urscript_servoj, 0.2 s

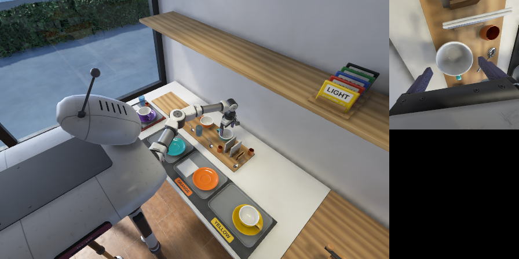R joints -36 95 98 58 81 86 -114, 896 86 115, -1 -1 -100, -100 -5 1, 110. Torso joints 634. Base. Camera 88 -490 1123, 46 52 -72, 76 -65 1
servoj([-0.6343, 1.6560, 1.7125, 1.0145, 1.4153, 1.5008, -1.9881])
rq_move(0)
set_torso([0.634])
set_base([0.000, 0.000, 0.0000])

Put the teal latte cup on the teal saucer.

servoj([-0.6348, 1.6267, 1.7290, 1.0174, 1.4315, 1.4706, -1.9902])
set_base([0.000, 0.000, 0.0001])
